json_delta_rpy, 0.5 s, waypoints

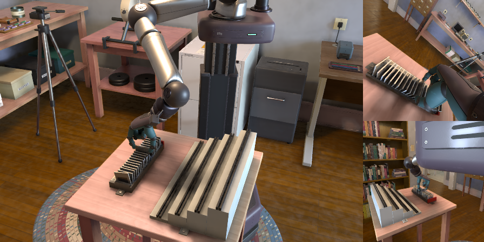R 480 -289 68, 0 0 -100, -33 -94 0, 29, tips 15 16 124, 15 77 125, 7 44 65, -10 42 58, -21 40 53. Base. Camera 1408 -150 720, -86 -1 -51, -2 100 2

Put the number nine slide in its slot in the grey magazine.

{"arm": {"position": {"x": -0.3, "y": -0.2, "z": -14.8}, "grip": 0.15, "thumb": {"thumb_x": -0.2, "thumb_y": 6.7, "thumb_z": -0.6}, "index": {"index_x": -0.1, "index_y": -6.2, "index_z": -0.8}, "middle": {"middle_x": 0.0, "middle_y": 0.0, "middle_z": -0.1}, "ring": {"ring_x": -0.1, "ring_y": 0.3, "ring_z": -0.2}, "little": {"little_x": 0.4, "little_y": 0.0, "little_z": 0.0}}}
